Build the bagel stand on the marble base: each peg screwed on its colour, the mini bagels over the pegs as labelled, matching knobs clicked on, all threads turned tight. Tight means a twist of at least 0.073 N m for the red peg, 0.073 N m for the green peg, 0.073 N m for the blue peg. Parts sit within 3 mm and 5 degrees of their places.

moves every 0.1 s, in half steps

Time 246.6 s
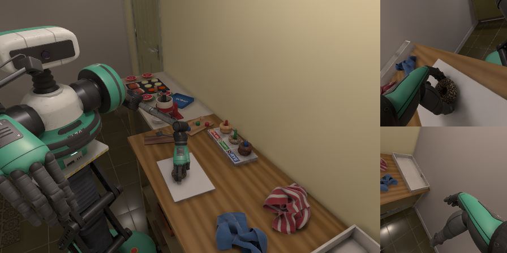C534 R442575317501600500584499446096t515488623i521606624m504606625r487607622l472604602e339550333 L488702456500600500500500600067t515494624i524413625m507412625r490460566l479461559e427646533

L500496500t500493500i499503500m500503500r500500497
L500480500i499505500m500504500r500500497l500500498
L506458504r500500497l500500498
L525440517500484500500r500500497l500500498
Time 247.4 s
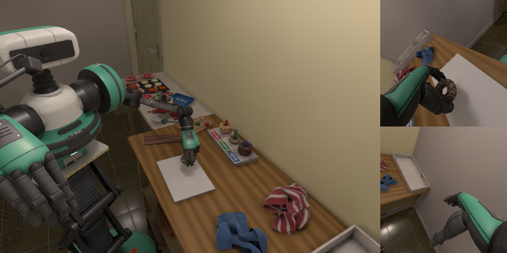C534 R442575317501600500584499446096t515488623i521606624m504606625r487607622l472604602e339550333 L501685466500600500473500596063t515492624i524415625m507413625r490459560l479460554e428644535

L590464569500454500500t500494500i500504500m500503500
L590470569500454500500
L590474569501454497500
L591476571501454497500e532484502
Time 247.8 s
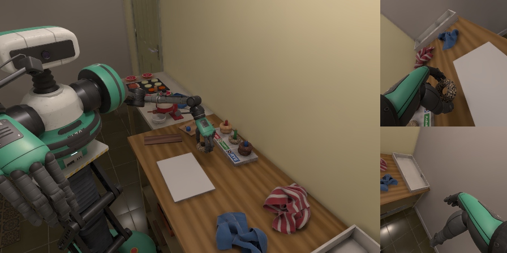C534 R442575317501600500584499446096t515488623i521606624m504606625r487607622l472604602e339550333 L520679480500600499443500582062t515492624i524415625m507414625r490458559l479460554e433643535

L590478573501454497500
L590480573502454499500
L590482573502454499500t501494500i500504500m499503500
L590482575501454497500
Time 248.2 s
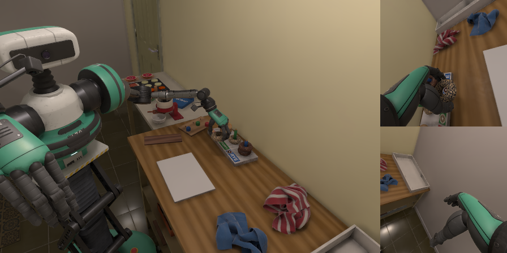C534 R442575317501600500584499446096t515488623i521606624m504606625r487607622l472604602e339550333 L539675496499600499419500558061t515491624i524416625m506415625r490458559l479460554e442638534

L588484576501456497500
L587488577501456497500
L584494575502456499500
L572506565502464499500
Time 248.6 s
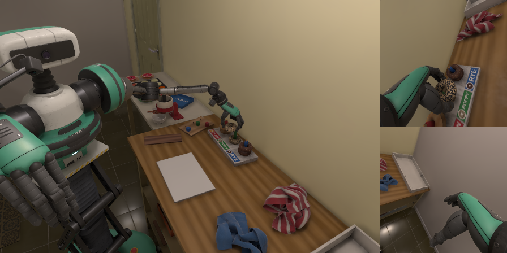C534 R442575317501600500584499446096t515488623i521606624m504606625r487607622l472604602e339550333 L557672511499600499404499529059t515490624i524417625m506415625r490458559l479460554e452632532

L555516551503474497500e537476485
L528514528t500494500m501503500
L509504509
L500502500502500499500
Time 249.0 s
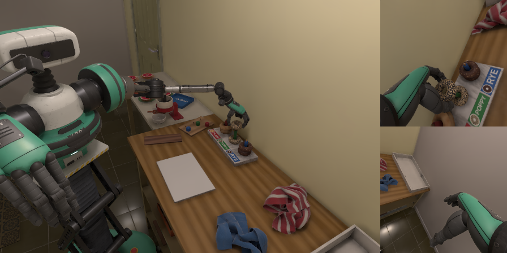C534 R442575317501600500584499446096t515488623i521606624m504606625r487607622l472604602e339550333 L565675518500600500402500518058t515490624i524417625m506416625r490458559l479460554e457629530

hold
hold
L499522498
L499544496
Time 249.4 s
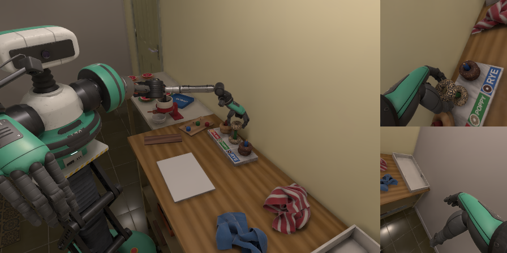C534 R442575317501600500584499446096t515488623i521606624m504606625r487607622l472604602e339550333 L565676518500600500402500518058t515489625i524417625m507416626r490458559l479460554e457629530

L499562496t500494500i500504500m500503500
L499566498
L500560500
L498546501
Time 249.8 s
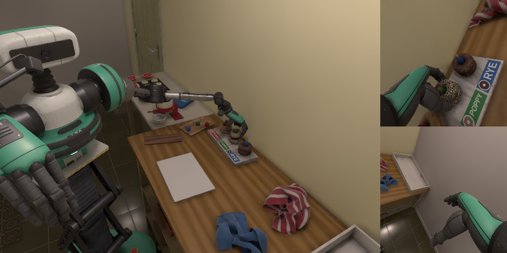C534 R442575317501600500584499446096t515488623i521606624m504606625r487607622l472604602e339550333 L565689517500600500402500518057t515489625i524418626m507416626r490458559l479460554e458634527

L498524501
hold
hold
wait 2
L500498500t500498500i500502500m500502500
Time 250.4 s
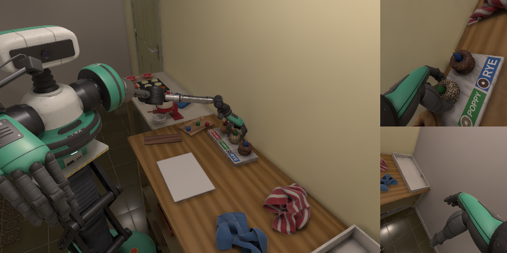C534 R442575317501600500584499446096t515488623i521606624m504606625r487607622l472604602e339550333 L565692517500600500402500518055t515488625i524418626m507417626r490458559l479460554e458635526

L500494500t500501500i500499500m500499500
L500478500
L500456500t500502500i500498500m500498500
L499430503500492500500t500503500i500498500m500498500
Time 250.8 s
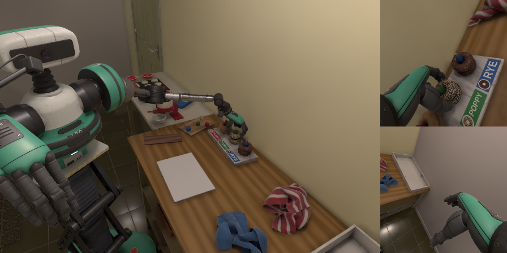C534 R442575317501600500584499446096t515488623i521606624m504606625r487607622l472604602e339550333 L565690517500600500402500518058t515489625i524417626m507415626r490458559l479460554e457634527

L491416511500486500500t500503500i500497500m500497500
L468428538498478501500t500509500i500492500m500492500r500500502l500500502
L446454566498472501500t500510500i500490500m500491500l500500503
L434478587500468500500t500509500
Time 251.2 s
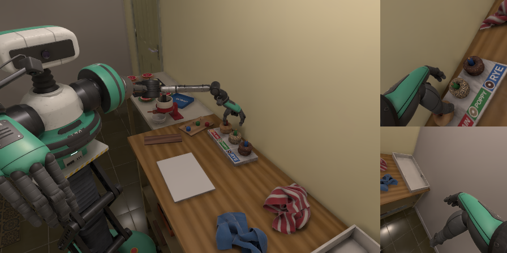C534 R442575317501600500584499446096t515488623i521606624m504606625r487607622l472604602e339550333 L559674525500600500400500503073t515497625i524409626m507408626r490458561l478460555e451630534

L432490594500468500500r500500502
L430498595500468500500i499499500l500500502
L430504595501468502500r500500502
L430516593501468502500r500500502
